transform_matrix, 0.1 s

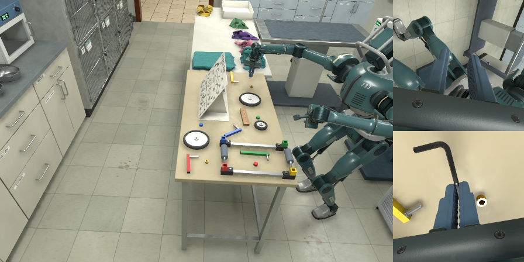R 466 -585 886, 0 0 -100, -82 58 1, 5. L 470 127 1036, -29 -68 -67, -28 -61 74, 24. Base. Camera 1297 1056 1882, -19 -73 -66, -97 23 4
right matrix: -0.579 -0.815 -0.004 0.466 -0.815 0.579 0.004 -0.585 0.000 0.006 -1.000 0.886; gripper: 0.005
left matrix: 0.915 -0.277 -0.294 0.470 -0.404 -0.609 -0.683 0.127 0.010 0.744 -0.669 1.036; gripper: 0.024
base: 0.000 0.000 0.000

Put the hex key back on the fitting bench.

right matrix: -0.579 -0.815 -0.005 0.466 -0.815 0.579 0.003 -0.586 0.000 0.006 -1.000 0.882; gripper: 0.000
